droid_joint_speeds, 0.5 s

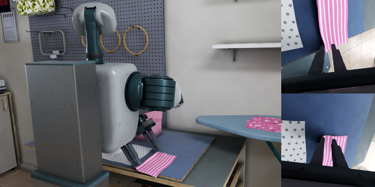R joints 77 -13 -109 57 78 -104 75, 589 35 41, -1 -58 -82, -1 -82 58, 20. L joints 86 35 -132 133 33 -29 123, 368 38 41, -1 -58 -82, -1 -82 58, 20. Torso joints 664. Base. Camera -723 -638 657, 85 50 -20, 50 -87 -4

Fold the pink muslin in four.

[-0.02, -0.10, 0.01, -0.14, -0.01, -0.01, -0.05, 0.84, 0.03, 0.11, -0.03, 0.02, 0.08, 0.05, -0.14, 0.84, 0.002, 0.000, 0.000, 0.000]
